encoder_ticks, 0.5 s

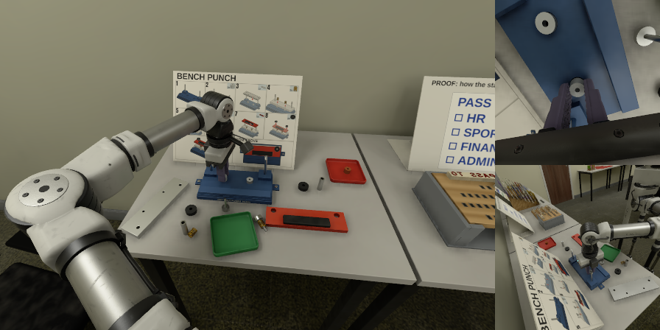R joints -60 100 89 94 80 90 68, 766 121 40, 0 0 -100, -98 20 -1, 18. Torso joints 494. Base. Head 5 40. Camera 254 7 515, 76 6 -64, 8 -100 0
1360,3184,3063,3116,2959,3070,2825,18,494,0,0,2048,2100,2503

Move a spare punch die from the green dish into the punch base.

1363,3202,3083,3113,2942,3054,2464,10,494,0,0,2048,2099,2504
